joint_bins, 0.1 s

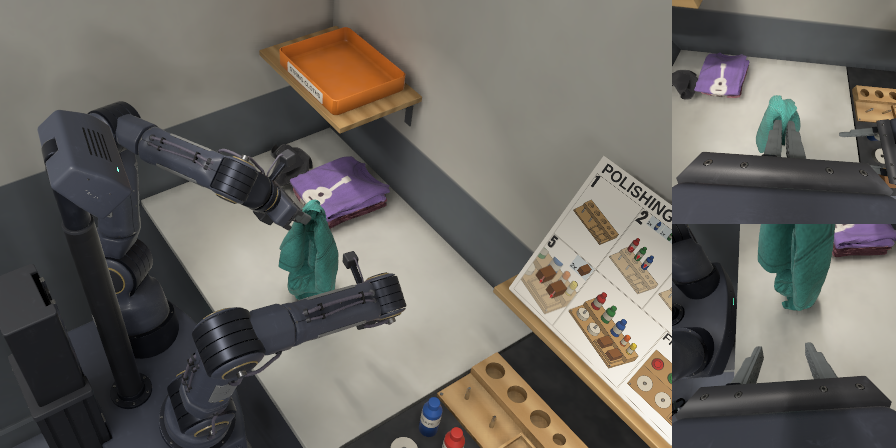R joints 8 4 2 100 15 78 -99, 385 -196 200, 0 57 -82, 100 0 0, 60. L joints -43 16 22 89 -51 79 69, 394 -32 332, 65 0 -76, 0 -100 0, 6. Torso joints 400. Base. Camera -161 -943 1404, 40 57 -72, 83 -55 3

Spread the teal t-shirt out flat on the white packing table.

128 128 128 128 128 128 128 138 129 131 126 132 124 121 132 17 128 128 128 128
